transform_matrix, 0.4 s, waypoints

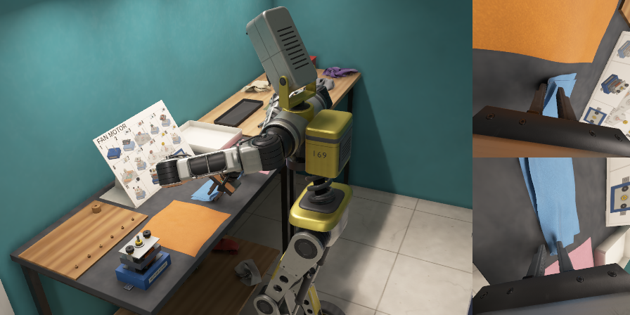R 326 -115 28, 57 -1 -82, 82 -2 57, 21. L 345 89 28, 57 -2 -82, 82 -2 57, 22. Base. Camera -476 1312 970, 44 -76 -47, -88 -47 -7
right matrix: 0.025 0.820 0.572 0.326 1.000 -0.021 -0.014 -0.115 0.001 0.572 -0.820 0.028; gripper: 0.021
left matrix: 0.027 0.822 0.568 0.345 1.000 -0.022 -0.016 0.089 0.000 0.569 -0.823 0.028; gripper: 0.022
base: 0.000 0.000 0.000

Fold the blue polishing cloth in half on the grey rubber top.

right matrix: 0.024 0.930 0.368 0.312 1.000 -0.021 -0.010 -0.114 -0.002 0.368 -0.930 0.048; gripper: 0.024
left matrix: 0.027 0.932 0.363 0.331 1.000 -0.026 -0.009 0.090 0.001 0.363 -0.932 0.048; gripper: 0.025
